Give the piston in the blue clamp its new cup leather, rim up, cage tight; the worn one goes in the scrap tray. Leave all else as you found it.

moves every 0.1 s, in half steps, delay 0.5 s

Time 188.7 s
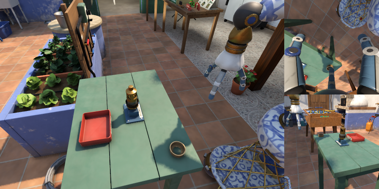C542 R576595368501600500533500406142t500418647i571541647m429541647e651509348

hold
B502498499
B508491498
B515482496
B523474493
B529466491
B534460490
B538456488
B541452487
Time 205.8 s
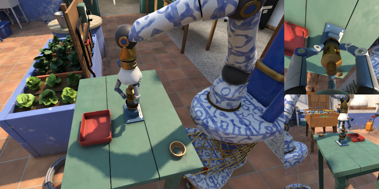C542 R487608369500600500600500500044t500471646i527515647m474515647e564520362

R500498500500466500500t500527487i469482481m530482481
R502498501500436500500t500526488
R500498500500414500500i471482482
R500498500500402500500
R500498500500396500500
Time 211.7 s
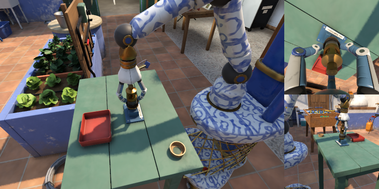C542 R487607369500600500497500400052t500466646i529517646m470517647e561517387

R500498500500616500500
R500498500498620499500
R502500501498618499500
R502500501500618500500
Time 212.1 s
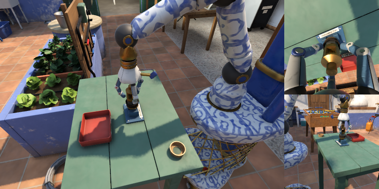C542 R487607369500600500420500440053t500466646i530517646m470517647e562517384

R500500500500618500500
R500500500500618500500
R500500500500618500500
R500500500500620500500
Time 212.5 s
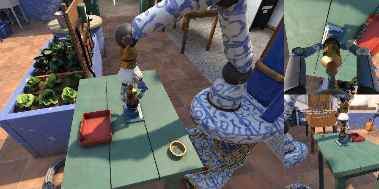C542 R487607369500600500403500524053t500466646i530517646m470517647e562517381

R500500500498618499500
R500498500500618500500
R500498500500620500500e502500491
R500500500500618500500
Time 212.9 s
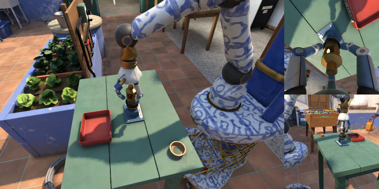C542 R487607369500600500457500590053t500466646i530517646m470517647e563517377

R499500502500614500500
R500500500500590500500
R500500500500562500500
R500500500500548500500
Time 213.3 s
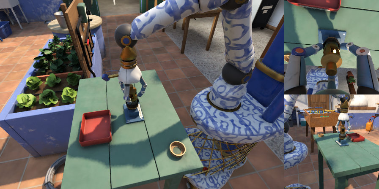C542 R487607369500600500543500590053t500466646i530517646m470517647e563517375

R500500500500544500500e501502483
R502502501501542498500e503510448
R501500498500532500500e502516437
R500496497500514500500
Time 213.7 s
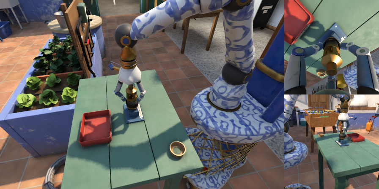C542 R487607369500600500591500542053t500466646i530517646m470517647e563517373

hold
hold
hold
Rt500505500i495498500m504498500
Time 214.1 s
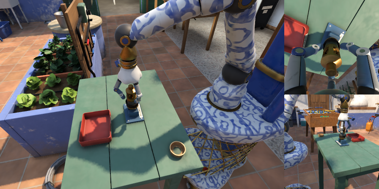C542 R487608369500600500600500505053t500466646i530517646m470517647e564519364

Rt500509500i492496500
Rt500504500i496498500m504498500
Rt500504500i496498500m504498500
Rt500499500i501500500m504498500
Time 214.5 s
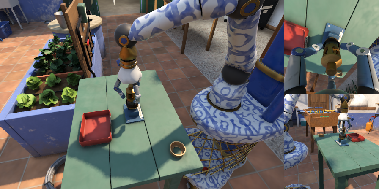C542 R487607369500600500600500501053t500466646i530517646m470517647e564520363

Rt500506498i493496497m507496497
Rt500517493i479488490m520489490
Rt500527487i468482481m530483481
R500500500500484500500t500527487i468481480m532482480
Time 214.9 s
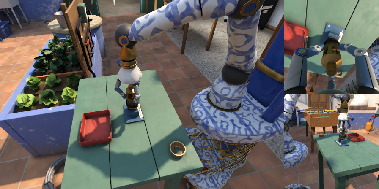C542 R487607369500600500600500502042t500471647i525514647m474515647e564520363

R500498500500456500500
R500498500500428500500t500525488i470482481m531483481
R500498500500406500500m530483481
R500498500500396500500i471482482m530483482
R500498500499394502500
R500498500499394502500
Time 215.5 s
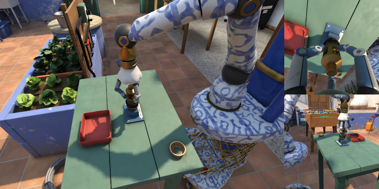C542 R487607369500600500599500511037t500474646i523513645m476513646e564519364

R500498500500394500500
R500498500500394500500
R502498501500392500500t500524489m529483483
R500498500500392500500
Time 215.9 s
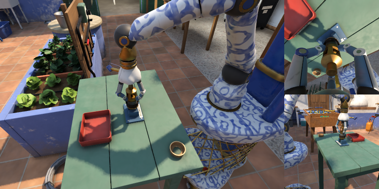C542 R487607369500600500576499565037t500474646i523513645m477513646e563519367

R500498500500394500500
R500498500500394500500
R500498500500392500500
R500498500500394500500i472482483m529484483
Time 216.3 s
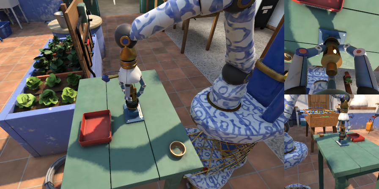C542 R487607369500600500507500600037t500474646i523513646m477513646e563518371

R500498500500394500500
R500498500500394500500
R500498500500392500500
R500498500500392500500
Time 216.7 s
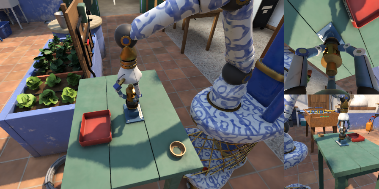C542 R487607369500600500426500567037t500474646i523513646m476513646e563517375

R500498500500394500500
R500498500500394500500
R500498500500394500500
R500498500499394502500
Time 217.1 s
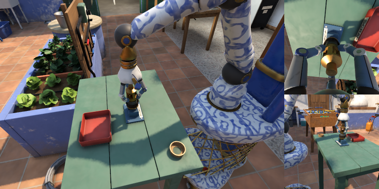C542 R487607369500600500400500493037t500473646i523513646m477513646e562517378

R500498500499394502500
R500498500502392501500
R500498500502394501500
R500498500500394500500
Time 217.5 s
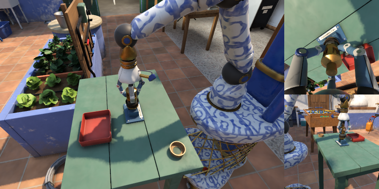C542 R487607369500600500436500423037t500473646i523513646m477513646e562517381

R500498500500394500500
R500498500500394500500
R500498500499394502500
R500498500499394502500
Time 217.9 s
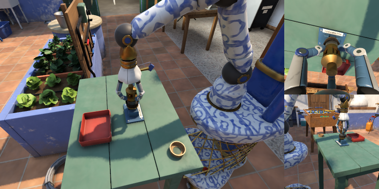C542 R487607369500600500510500401037t500473646i523513646m477513646e562517384

R500498500502394501500e501500506
R500498500502406501500
R500500500500432500500
R501500498498448499500e489508542
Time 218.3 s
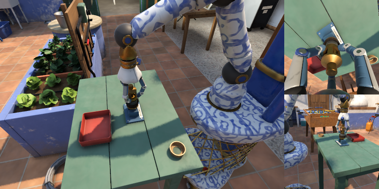C542 R487607369500600500578500437037t500474646i523513646m477514646e561517387

R500498500500462500500t500523489m527483483e487512564
R500498500499482502500m527483484
R500498500
hold
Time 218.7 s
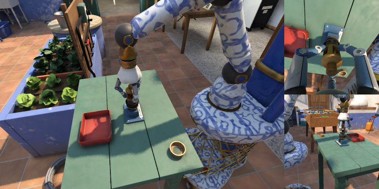C542 R487607369500600501600500499037t500474646i523513646m477514646e561517388

hold
hold
Rt500519492i477485488m523486488
R500496500t500507497i491494496m509494496
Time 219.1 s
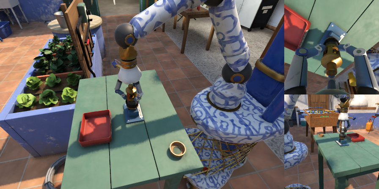C542 R487607369500600501596500527037t500473646i523513646m477513646e559519396

Rt500499500i500500501m499500500
R500498500500504500500t500499500i501501500
R500500500500532500500t500499500i501501500m499501500
R500500500498566499500t500498500i501501500m499501500
R500500500498592499500t500496500i503502500m497501500
R500500500500606500500t500496500m497501500
R500500500500612500500t500498499i502502499
R500500500500614500500t500499500i502501500m498501500
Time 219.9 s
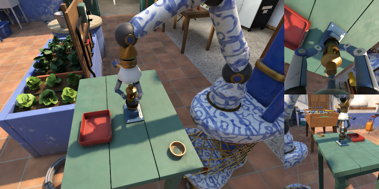C542 R487607369500600500597500523042t500471646i525514646m475515646e559519396

R500500500498614499500i502501500
R500500500498616499500t500499501
R502498501501614498500m499501500
R500498500501614498500
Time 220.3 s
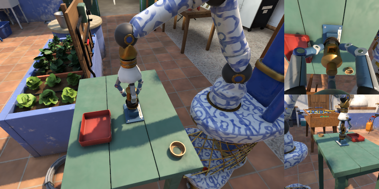C542 R487607369500600500593500464047t500468646i527515646m473516646e560518393

R500500500500614500500t500499500
R500500500498614499500
R500500500498614499500
R500500500500614500500
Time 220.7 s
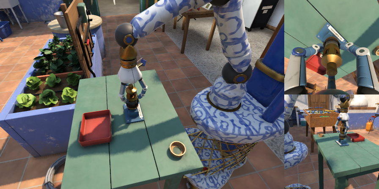C542 R487607369500600500533500405051t500467646i529517646m471516646e561517389

R502500501500614500500
R500500500500614500500
R499500502500614500500
R500500500498614499500
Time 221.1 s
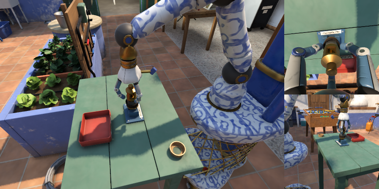C542 R487607369500600500441500419052t500465646i530517646m470517646e561517385

R500498500498614499500
R500500500500614500500
R500500500500614500500
R500500500500614500500
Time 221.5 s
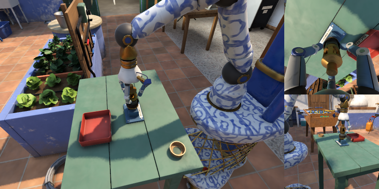C542 R487607369500600500400500492053t500465646i530517646m470517646e562517382

R500500500500614500500
R500500500500614500500e502500494
R502498501500614500500
R502498501500616500500
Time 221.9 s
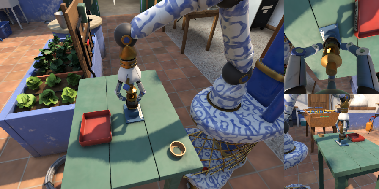C542 R487607369500600500429500570053t500465646i530517646m470517646e562517379

R501500498500616500500
R500500500500614500500
R499500502500614500500
R500500500500606500500
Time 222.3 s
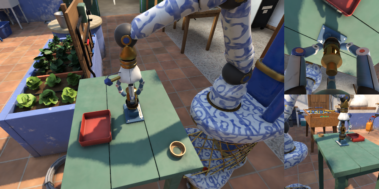C542 R487607369500600500506500600053t500465646i530517646m470517646e563517377

R500500500500566500500
R500498500500524500500
hold
R500500500
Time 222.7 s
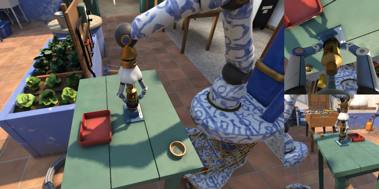C542 R487607369500600500573500568053t500465646i530517646m470517646e563517374

Rt500502500i498499500m502499500
Rt500508500i496498500m504498500
Rt500507500
Ri496498500m504498500
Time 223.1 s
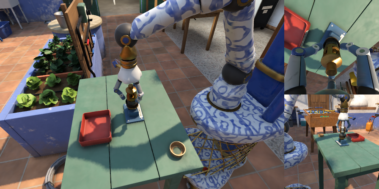C542 R487607369500600500597500523053t500465646i530517646m470517646e563517372

Rt500499500i496498500m504498500
Rt500499500m504498500
Rt500501500i499500500m501499500
Rt500513496i487492494m513492494
Rt500523490i474485485m526485485
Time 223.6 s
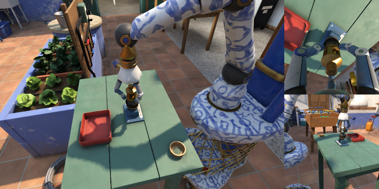C542 R487607369500600500597500523044t500471647i526515646m474516646e563517372

Rt500528486i467481479m533481479
R500498500500494500500t500525488i470483482m531482481
R500498500500470500500m530483482
R500498500500442500500t500523489i472483483m529483483
R500498500500418500500m529484483
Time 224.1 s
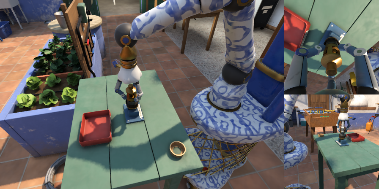C542 R487607369500600500597500523039t500473646i524514646m476514646e563517372

R500498500500404500500i473484484
R502498501500398500500m528484484
R502498501500396500500
R500498500500396500500
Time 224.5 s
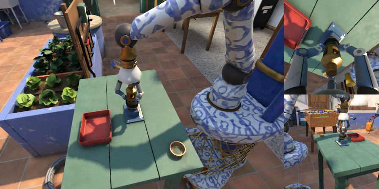C542 R487607369500600500593500538037t500474646i523514645m477513646e563517372

R500498500500396500500
R502498501500396500500
R502498501500396500500
R500498500500396500500
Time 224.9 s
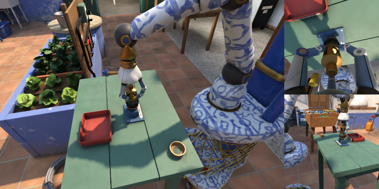C542 R487607369500600500536500593037t500474646i523513645m477513646e563517376

R500498500499396502500
R500498500499396502500
R500498500502398501500
R500498500502398501500
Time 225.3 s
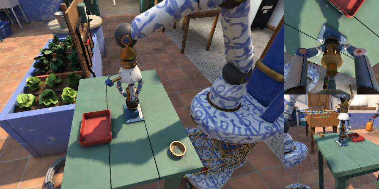C542 R487607369500600500460500592037t500474646i523514645m477514646e562517378

R499498502500396500500
R499498502500398500500
R500498500500396500500
R500498500500398500500m529485483
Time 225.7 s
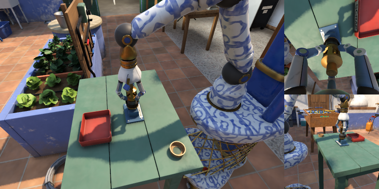C542 R487607369500600500407500537037t500474646i523514645m477514646e562517381

R500498500500398500500
R500498500500396500500
R500498500500396500500
R500498500500396500500
